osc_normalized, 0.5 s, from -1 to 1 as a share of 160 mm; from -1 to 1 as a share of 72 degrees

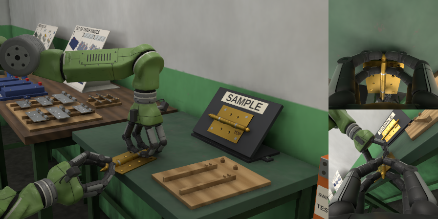R 361 -101 19, 97 24 5, 20 -67 -71, 0, tips 18 -6 146, 18 7 146, -18 13 147, -18 -13 147. L 498 -45 0, -4 -1 -100, 29 -96 0, 4, tips 19 11 130, 18 -9 130, -18 -11 130, -18 12 130. Base. Camera 25 -913 415, 50 82 -28, 85 -53 0

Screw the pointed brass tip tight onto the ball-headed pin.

[-0.018, 0.062, 0.027, -0.471, -0.143, 0.000, 0.69, 0.000, -0.083, 0.013, 0.000, 0.089, 0.011, 0.000, 0.074, 0.012, 0.000, -0.084, 0.011, 0.000, 0.000, 0.000, 0.000, 0.000, 0.000, 1.00, 0.000, 0.000, 0.000, 0.000, 0.000, 0.000, 0.000, 0.000, 0.000, 0.000, 0.000, 0.000, 0.000, 0.000, 0.000]
